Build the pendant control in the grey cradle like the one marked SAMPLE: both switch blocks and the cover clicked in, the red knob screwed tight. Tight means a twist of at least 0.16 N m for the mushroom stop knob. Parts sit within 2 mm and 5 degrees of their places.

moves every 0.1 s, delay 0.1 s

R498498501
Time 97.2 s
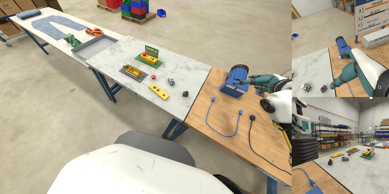C557 R616584330465569564592512537096t515488623i521606624m504606625r487607622l472604602e617592222 E516556

R498499501
R497500502500499500500
R495501502499496499500
R493502503499493499500
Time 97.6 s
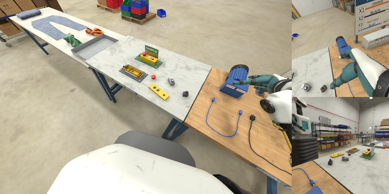C557 R615585331464569563591512539096t515488623i521606624m504606625r487607622l472604602e617591221 E516556

R491504502499491499500
R488506502499489499500
R485507502498486499500
R483507502499484499500
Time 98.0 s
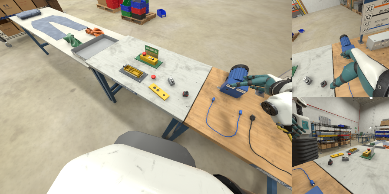C557 R612587331458570557586511549096t515488623i521606624m504606625r487607622l472604602e619587218 E516556

R482508502499482499500
R480508500500482500500
R479508499500481501500
R478507497501481502500
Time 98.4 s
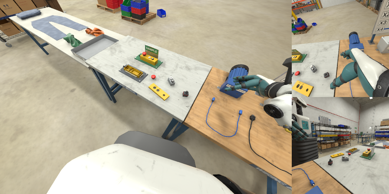C557 R605591330446571545572512568096t515488623i521606624m504606625r487607622l472604602e621581214 E516556

R478506497503480503500
R478504497504482503500
R480502498505483504500
R482500498507485505500e507460500
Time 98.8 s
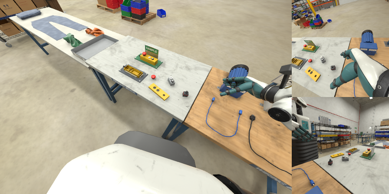C557 R596593328434568532552511584096t515488623i521606624m504606625r487607622l472604602e625566210 E516556

R485498500508488505500e507448501
R488497501509491504500e505446506
R491496504510494504500e502454509
R496494507511498503500e500456514
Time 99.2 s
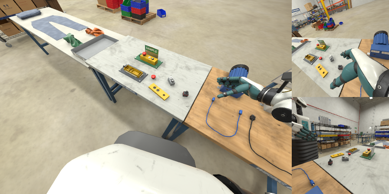C557 R591592327425560528538504592096t515488623i521606624m504606625r487607622l472604602e627550211 E516556

R500495509511501501500e498460517
R504496511511504499500e497464520
R508497512511507497500
R512498514511510495500
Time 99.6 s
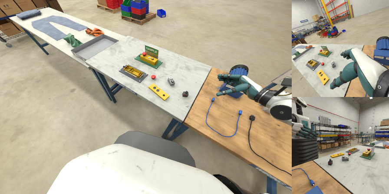C557 R592591331425554538539490591096t515488623i521606624m504606625r487607622l472604602e627533218 E516556

R516499514510512493500
R519501513508513491500
R521503512507514489500
R522503511506514487500
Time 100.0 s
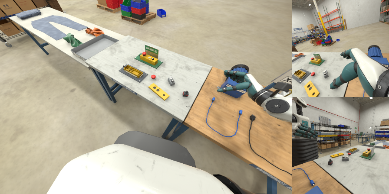C557 R600591336438555556551475582096t515488623i521606624m504606625r487607622l472604602e624520229 E516556

R522504509505514485500
R522504506504514485500
R521504504503514485500
R519504502502513485500
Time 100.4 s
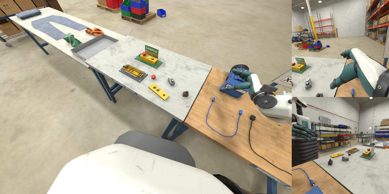C557 R610594340461560569559459569096t515488623i521606624m504606625r487607622l472604602e619513241 E516556

R517503501501512485500
R515502500500511485500
R513501500499509487500
R511501499499508489500
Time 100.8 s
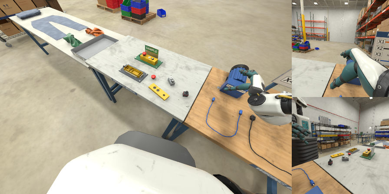C557 R618595341484565575560446559096t515488623i521606624m504606625r487607622l472604602e614510251 E516556

R508500498500506491500
R505500498500505493500
R503499499500503496500
hold
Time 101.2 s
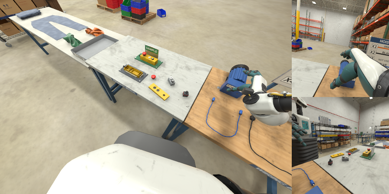C557 R622596340498566575558440555096t515488623i521606624m504606625r487607622l472604602e611509258 E516556

hold
hold
R498498499
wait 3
R498497500500499500500
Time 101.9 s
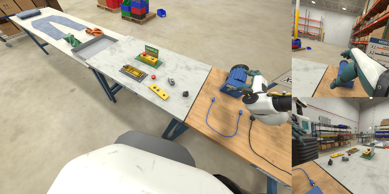C557 R622596340498566575558440555096t515488623i521606624m504606625r487607622l472604602e611509258 E516556

R498496500500497501500
R497495500500495501500
R497494500501494501500
R496493500501492501500
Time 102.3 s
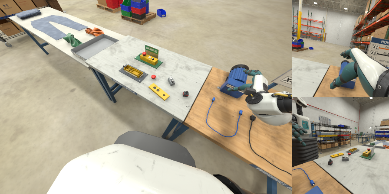C557 R622595340493566575556440558096t515488623i521606624m504606625r487607622l472604602e614510252 E516556

R495492500501491501500
R494491500501490501500
R493491499501489500500
R492491498502488499500
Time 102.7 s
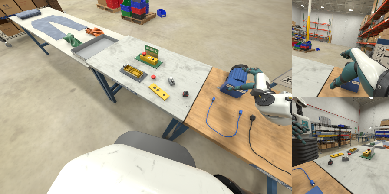C557 R620593340484565574550440563096t515488623i521606624m504606625r487607622l472604602e618512244 E516556

R491490497502487498500
R490490496502486497500
R490491495503486495500
R490493495503487494500
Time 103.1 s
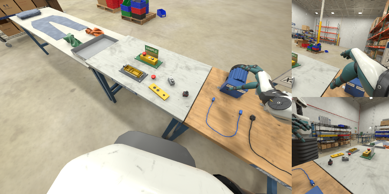C557 R617590339474564572537438569096t515488623i521606624m504606625r487607622l472604602e624521230 E516556

R490495496503487492500
R489496496503488491500
R490498497503488490500
R490499498503489489500e500556475
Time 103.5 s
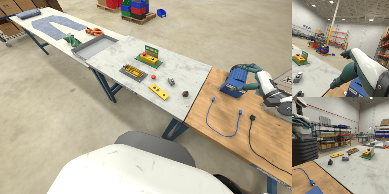C557 R613588337469565570517432571096t515488623i521606624m504606625r487607622l472604602e627536217 E516556

R492501499502491488500e498553484
R491503501502492487500e495557487
R492504503502494487500e492559491
R492505505502495487500
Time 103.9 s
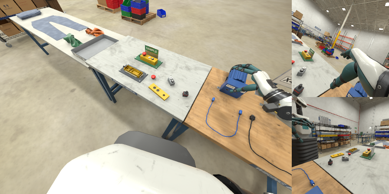C557 R611590337472568567495429570096t515488623i521606624m504606625r487607622l472604602e626560209 E516556

R493504507501496487500
R493504508501497488500
R494504509501499489500
R495503509500500490500
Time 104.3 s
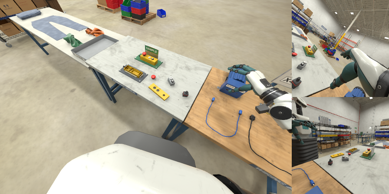C557 R610592339479571567482430569096t515488623i521606624m504606625r487607622l472604602e623575210 E516556

R496503509500500491500
R497502508500500492500
R498502507500500493500
R498500506499501494500
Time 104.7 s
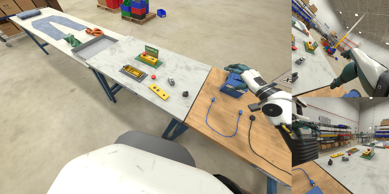C557 R609594342488573567474432569096t515488623i521606624m504606625r487607622l472604602e617589214 E516556

R498500505499501495500
hold
R498500502
R498499501500500499500
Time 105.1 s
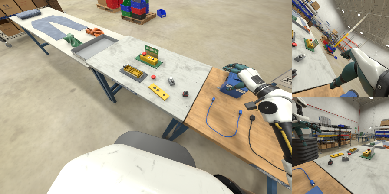C557 R609595343492574567471434569096t515488623i521606624m504606625r487607622l472604602e615595218 E516556

hold
hold
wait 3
R498497501
R497497501
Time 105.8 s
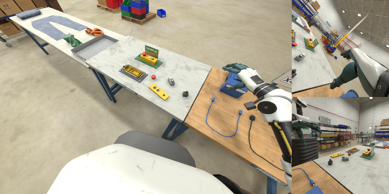C557 R609595344493574567470434569096t515488623i521606624m504606625r487607622l472604602e614595218 E516556

hold
hold
hold
B500502501
B500512507
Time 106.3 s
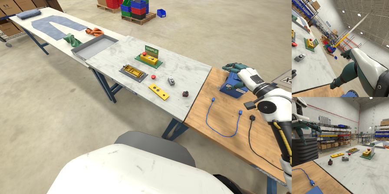C557 R609594344493574567470434569096t515488623i521606624m504606625r487607622l472604602e614596219 E516556

B499527517
B498540526
R490496503 B498545529
B498543527
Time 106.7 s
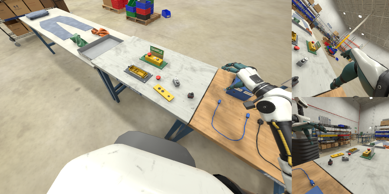C557 R607594344493574567470434569096t515488623i521606624m504606625r487607622l472604602e609597222 E516556

B499532520
B499515510
hold
hold
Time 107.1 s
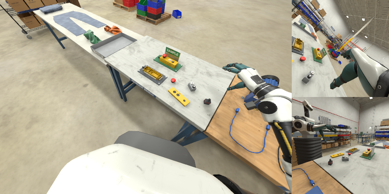C557 R611594343494574567470435570096t515488623i521606624m504606625r487607622l472604602e619595217 E516556

hold
hold
hold
hold
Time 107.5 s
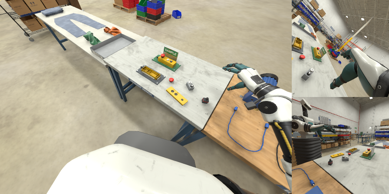C557 R608595344493574567470434569096t515488623i521606624m504606625r487607622l472604602e613596219 E516556

hold
hold
hold
hold
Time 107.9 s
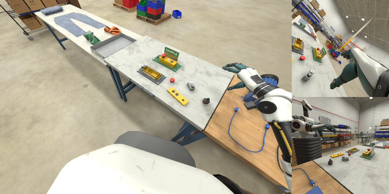C557 R609594344493574567470434569096t515488623i521606624m504606625r487607622l472604602e614595218 E516556

E499500
E485496
E457489
E422481
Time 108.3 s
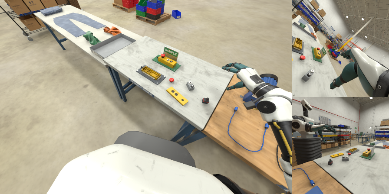C557 R608594345492574567469434569096t515488623i521606624m504606625r487607622l472604602e614596220 E515556

E392473
E375469
E374469
E391473
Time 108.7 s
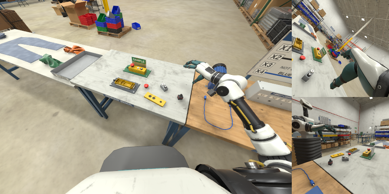C550 R548596378463574556442434548096t515488623i521606624m504606625r487607622l472604602e609597269 E489550

E423481
hold
hold
hold
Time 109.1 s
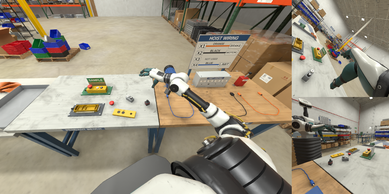C546 R500598384448574542430434528096t515488623i521606624m504606625r487607622l472604602e592599299 E471545

hold
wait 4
Ri501500500r500492501l500499501
Ri502500500m501500500r500462496l502480507
Ri502500500m502500500r502437471l505448498
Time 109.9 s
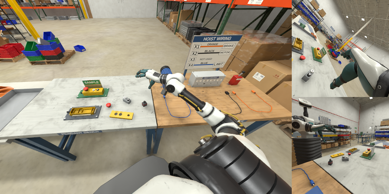C546 R497598384447574541429434527096t515488623i521606624m504606625r488605622l472604602e590599301 E470545

Rm502500500r502446450l507437471
Rr502473451l505458452
Rr501495473l502487461
Rl500500485
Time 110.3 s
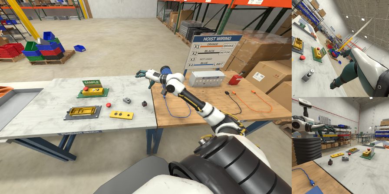C546 R497598384447574541429434527096t515488623i523606624m506606625r489540572l479537570e590599301 E470545

Rr500501497l501500498
R499500499499501499500t500511501i501485501m500488500l501500497
R499504500497502498500t500512501r500500498
R498510501493504497500t500513501i500487500m500488500
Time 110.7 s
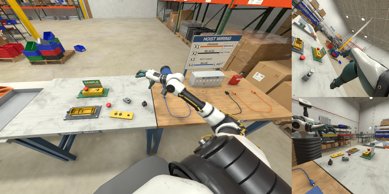C546 R497598384447574541429435527096t515490624i523602625m506604625r490540567l479538562e590599301 E470545

R498517501488507495500t500512500i500489500m500488500
R497525502484511492500t500513500i500488500m500488500
R497532503480515489500t500512500i500495500m500488500
R497537503479517487500t500504500i500495500m500495500
